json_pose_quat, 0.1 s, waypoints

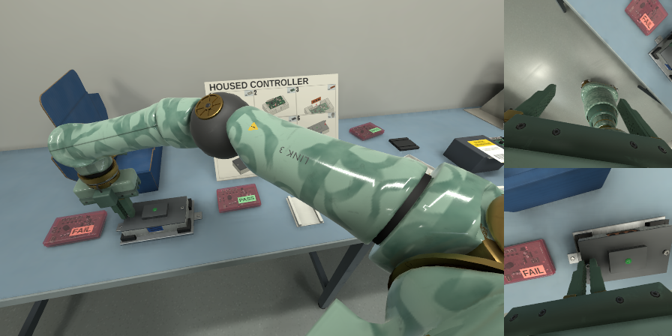R 611 -19 55, 0 -2 -100, -43 -90 2, 8. L 456 242 242, 0 0 -100, 0 -100 0, 110. Base. Head -39 41. Camera 158 -53 496, 58 -47 -66, -63 -78 0
{"right": {"position": [0.611, -0.019, 0.055], "rotation": [0.009, 0.976, -0.220, 0.003], "gripper": 0.008}, "left": {"position": [0.456, 0.242, 0.242], "rotation": [0.000, 1.000, 0.000, 0.000], "gripper": 0.110}, "base": [0.000, 0.000, 0.000], "head": [-0.681, 0.724]}

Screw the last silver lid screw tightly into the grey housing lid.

{"right": {"position": [0.611, -0.018, 0.055], "rotation": [0.007, 0.840, -0.542, 0.006], "gripper": 0.007}, "left": {"position": [0.455, 0.242, 0.242]}, "base": [0.000, 0.001, 0.000], "head": [-0.665, 0.719]}
